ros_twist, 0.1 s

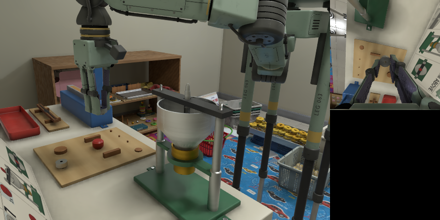R 801 -121 971, 1 0 -100, 99 16 1, 25. Camera 1096 428 1158, -64 -70 -31, -74 67 1

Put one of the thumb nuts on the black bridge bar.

twist: {linear: {x: 0.007, y: 0.217, z: 0.104}, angular: {x: -0.02, y: -0.01, z: 0.46}}
gripper: {position: 0.012}
